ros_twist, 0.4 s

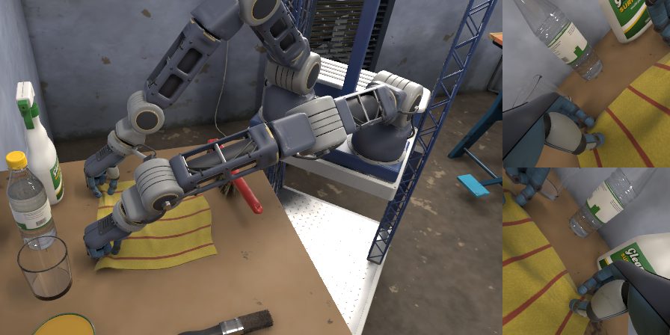R 713 -371 893, 1 0 -100, 75 -66 1, 4, tips 13 27 104, 13 51 106, 5 36 63, -9 34 56. L 844 -258 893, -8 -7 -99, -68 73 0, 7, tips 13 -24 105, 13 -52 106, 5 -36 62, -9 -34 55. Camera 1268 193 1615, -72 -28 -64, -43 90 9

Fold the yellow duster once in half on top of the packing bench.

right_twist: {linear: {x: 0.000, y: 0.000, z: 0.000}, angular: {x: 0.00, y: 0.00, z: 0.00}}
right_gripper: {position: 0.000}
right_thumb: {thumb_x: -0.001, thumb_y: 0.014, thumb_z: 0.001}
right_index: {index_x: 0.001, index_y: -0.020, index_z: -0.004}
right_middle: {middle_x: 0.000, middle_y: 0.000, middle_z: 0.000}
right_ring: {ring_x: 0.000, ring_y: 0.000, ring_z: 0.000}
left_twist: {linear: {x: 0.000, y: 0.000, z: 0.000}, angular: {x: 0.00, y: 0.00, z: 0.00}}
left_gripper: {position: 0.000}
left_thumb: {thumb_x: 0.000, thumb_y: -0.016, thumb_z: -0.002}
left_index: {index_x: 0.002, index_y: 0.019, index_z: -0.002}
left_middle: {middle_x: 0.000, middle_y: 0.000, middle_z: 0.000}
left_ring: {ring_x: 0.000, ring_y: 0.000, ring_z: 0.000}
